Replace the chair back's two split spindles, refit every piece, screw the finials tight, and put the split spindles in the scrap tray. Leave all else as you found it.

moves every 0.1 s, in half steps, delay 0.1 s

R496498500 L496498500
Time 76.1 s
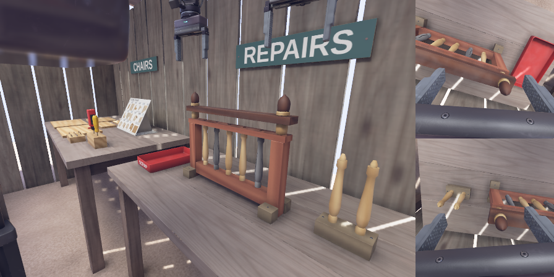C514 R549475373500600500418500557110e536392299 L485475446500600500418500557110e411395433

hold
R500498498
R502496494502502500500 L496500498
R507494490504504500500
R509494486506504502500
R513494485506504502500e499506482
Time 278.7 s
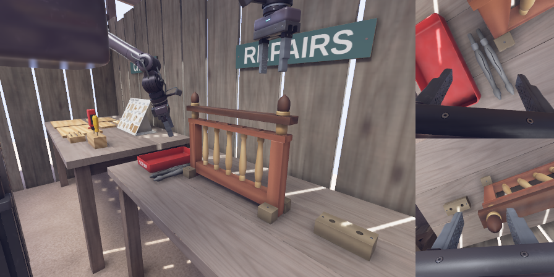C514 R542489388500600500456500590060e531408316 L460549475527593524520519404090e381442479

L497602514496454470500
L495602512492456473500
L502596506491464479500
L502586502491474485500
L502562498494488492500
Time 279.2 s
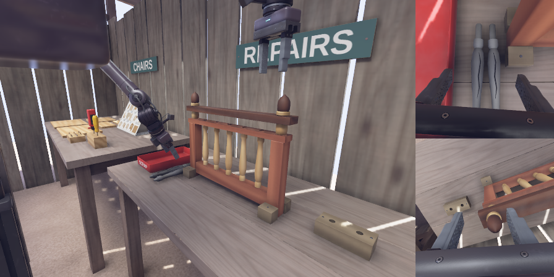C514 R542489388500600500456500590060e531409316 L459578478537587533562504421090e381463476

L500538498
L500516498
L500502498500500500500
L500498498
hold
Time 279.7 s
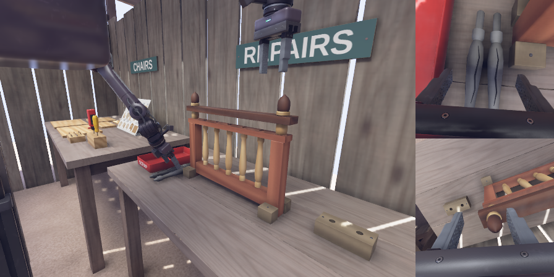C514 R542489388500600500456500590060e531409316 L459587478538587533566500425090e384469474

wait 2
L500498500
hold
L500498500
hold
R498500498
hold
L498506498
L498516498
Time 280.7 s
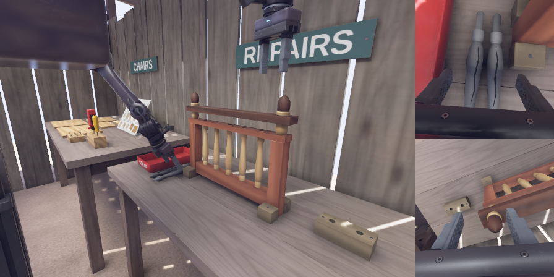C514 R542490388500600500456500590060e531409316 L460588478538587533566500425090e384469474

R498498498 L498528500
L498536500
L498534498
L498524498
L498514498500500500460
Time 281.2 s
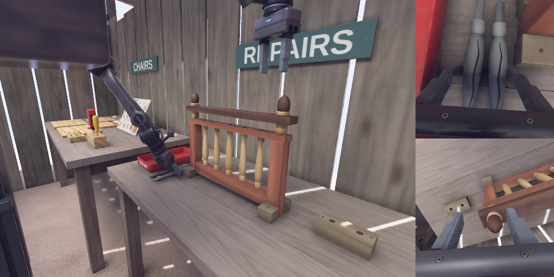C514 R542489388500600500456500590060e531409316 L460596478538587533566500425090e388474472

L498506500502500500460
L498502500500500500460
L498500498500500500500
L498498500500500500460
L498498498500500500460
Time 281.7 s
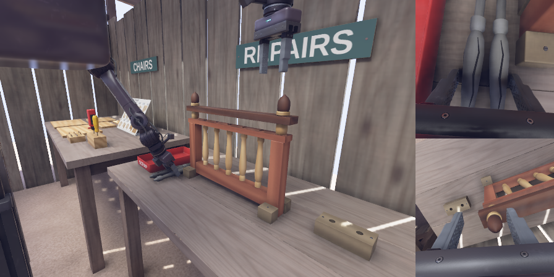C514 R542489388500600500456500590060e531409316 L460598478537587533566500425064e389475471

L500498500500500500460
L500498498500500500460
L498498498500500500460
L498498498500500498460
L498498500
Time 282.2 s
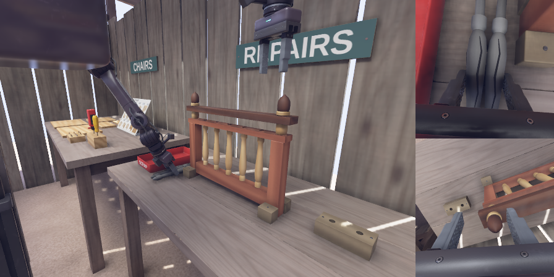C514 R542489388500600500456500590060e531409316 L460598478537587533566500425050e389475471

hold
hold
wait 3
L500496498
L500486498e506490504
L498472500
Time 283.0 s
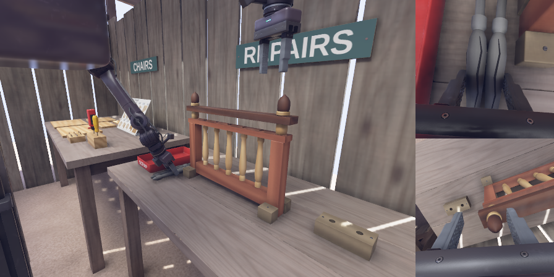C514 R542489388500600500456500590060e531409316 L460597478538587533566500425050e389475471

L498452500
L498434500
L496434506
L493448516
L488468533
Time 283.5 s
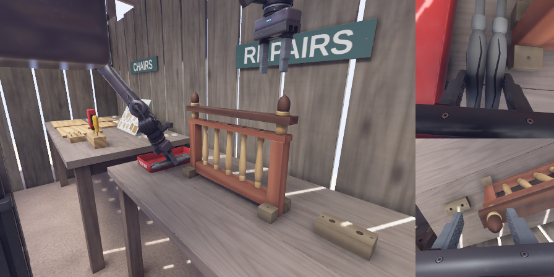C514 R542489388500600500456500590060e531409316 L459583479538586533566500425050e383467475

L481484551500502500500
L474496571
L469502584500502500500
L467504590500502500500
L467504590502502500500
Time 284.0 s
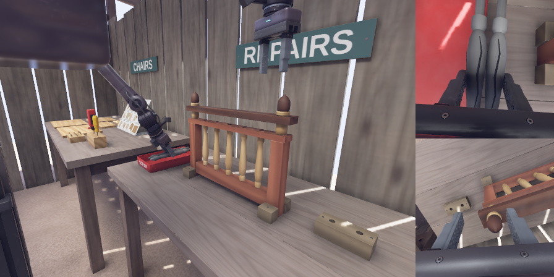C514 R542489388500600500456500590060e531409316 L453581497538587532565500424050e377462476

L469502582502502500500
L472500572500502500500
L479500551
L488500529
L495498512
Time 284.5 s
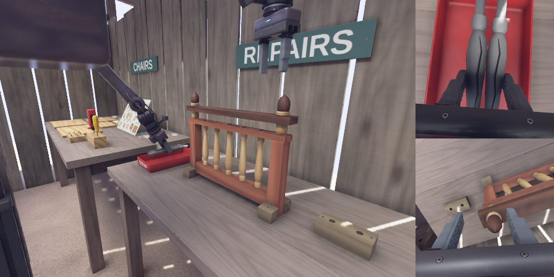C514 R542489389500600500456500590060e531409316 L446582516539587531563500423050e375462476

hold
hold
hold
hold
L498498496
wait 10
L500506498
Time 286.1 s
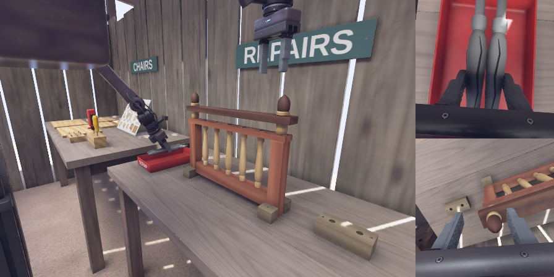C514 R542489388500600500456500590060e531409316 L446582517539587532564500423050e375462476

L500518498
L498536498
L500548498
L498544498
L498532498
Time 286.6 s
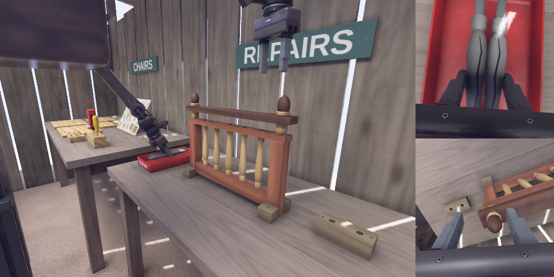C514 R542489388500600500456500590060e531409316 L446591517539587531563500423050e380469474

L498522498
L500514498502500500520
L500506498
L500502498
hold
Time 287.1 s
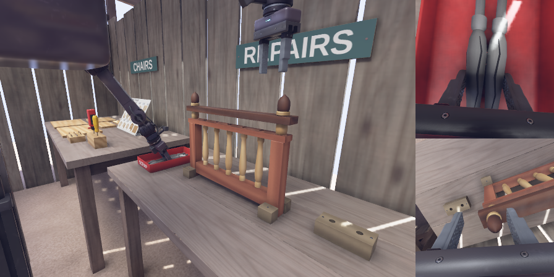C514 R542489388500600500456500590060e531409316 L446596517539587532563500423050e383473473

hold
hold
hold
hold
hold
L498486498
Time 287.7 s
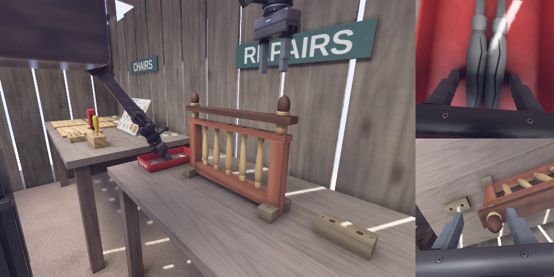C514 R542489388500600500456500590060e531409316 L446597517539586532564500423070e383473472

L498470498
L498448500
L498428498
L496410496
L491404489
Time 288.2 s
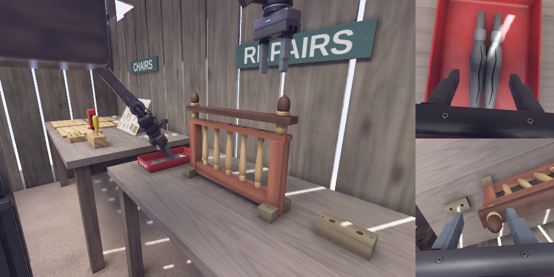C514 R542489388500600500456500590060e531409316 L446584517538586532564501423070e377465475

L479404481
L470410472
L468420470
L470432472
L477452479
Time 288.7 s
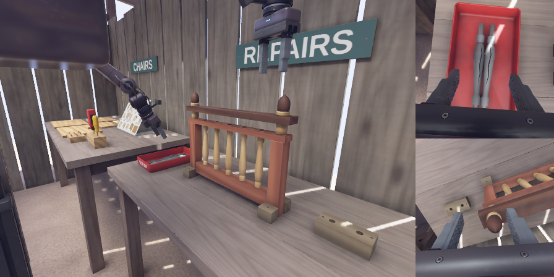C514 R542489388500600500456500590060e531409316 L439559511539586532564501423070e357451473

L487470487
L494486494
hold
hold
hold
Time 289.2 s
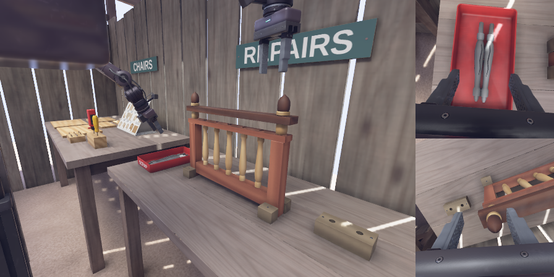C514 R542489389500600500456500590060e531409316 L436554509539586532563500423070e350448470

hold
hold
hold
hold
hold
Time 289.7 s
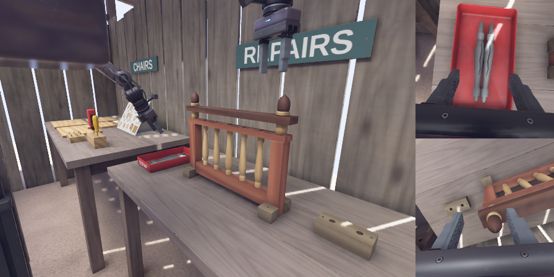C514 R542489388500600500456500590060e531409316 L436554509539586532564500423070e350448470

hold
hold
hold
hold
hold
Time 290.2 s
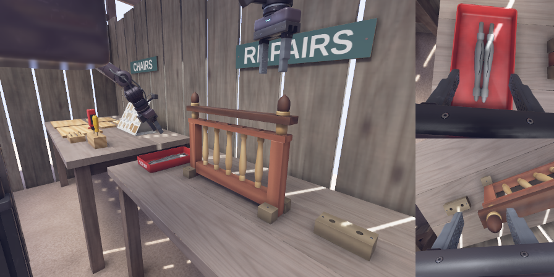C514 R542489388500600500456500590060e531409316 L436554509539586532564500423070e350448470

done
